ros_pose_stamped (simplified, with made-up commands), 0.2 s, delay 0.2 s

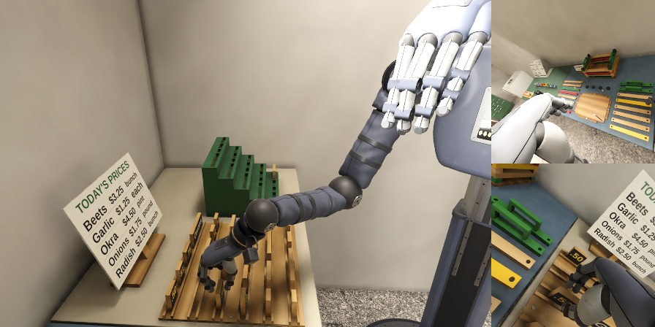R 581 -399 62, 0 0 -100, 66 -75 0, 22, tips 15 28 125, 24 65 125, 6 65 125, -10 40 66, -22 39 59. L 505 -68 535, 0 0 -100, -100 0 0, 96, tips 15 12 123, 21 -106 124, 4 -106 125, -13 -107 122, -28 -104 102. Base. Camera 900 52 633, -62 -67 -41, -72 69 -3
right_pose: {position: {x: 0.5810, y: -0.3986, z: 0.0618}, orientation: {x: 0.935, y: 0.355, z: 0.001, w: 0.001}}
right_gripper: {position: 0.0219}
right_thumb: {thumb_x: 0.0152, thumb_y: 0.0284, thumb_z: 0.1247}
right_index: {index_x: 0.0241, index_y: 0.0655, index_z: 0.1253}
right_middle: {middle_x: 0.0062, middle_y: 0.0650, middle_z: 0.1253}
right_ring: {ring_x: -0.0097, ring_y: 0.0405, ring_z: 0.0657}
right_little: {little_x: -0.0215, little_y: 0.0392, little_z: 0.0591}
left_pose: {position: {x: 0.5048, y: -0.0678, z: 0.5355}, orientation: {x: 0.707, y: -0.707, z: 0.000, w: 0.000}}
left_gripper: {position: 0.0960}
left_thumb: {thumb_x: 0.0151, thumb_y: 0.0120, thumb_z: 0.1231}
left_index: {index_x: 0.0211, index_y: -0.1057, index_z: 0.1242}
left_middle: {middle_x: 0.0040, middle_y: -0.1062, middle_z: 0.1253}
left_ring: {ring_x: -0.0125, ring_y: -0.1069, ring_z: 0.1215}
left_little: {little_x: -0.0281, little_y: -0.1044, little_z: 0.1022}
base: {forward: 0.0000, left: 0.0000, turn_left: 0.000}

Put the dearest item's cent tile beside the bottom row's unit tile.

right_pose: {position: {x: 0.5801, y: -0.3987, z: 0.0453}, orientation: {x: 0.935, y: 0.355, z: 0.001, w: 0.001}}
right_gripper: {position: 0.0000}
right_thumb: {thumb_x: 0.0152, thumb_y: 0.0371, thumb_z: 0.1248}
right_index: {index_x: 0.0241, index_y: 0.0568, index_z: 0.1253}
right_middle: {middle_x: 0.0062, middle_y: 0.0562, middle_z: 0.1253}
right_ring: {ring_x: -0.0097, ring_y: 0.0405, ring_z: 0.0659}
right_little: {little_x: -0.0209, little_y: 0.0390, little_z: 0.0584}
left_pose: {position: {x: 0.5046, y: -0.0684, z: 0.5355}, orientation: {x: 0.707, y: -0.707, z: 0.000, w: 0.000}}
